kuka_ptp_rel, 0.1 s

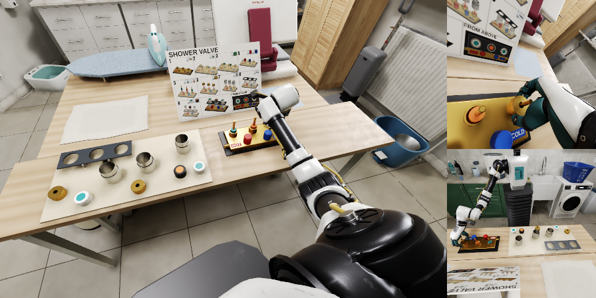R joints 23 36 84 8 -78 45, 511 -538 66, 1 0 -100, 65 -76 0, 39, tips 15 19 125, 24 73 126, 6 74 126, -10 40 58, -21 40 53. Torso joints 335. Base. Camera 81 -44 630, 54 -32 -78, -48 -88 2

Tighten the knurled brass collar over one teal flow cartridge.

PTP_REL {A1 4.06, A2 -2.88, A3 -5.55, A4 -6.61, A5 -4.20, A6 8.74}
GRIP(24.4)
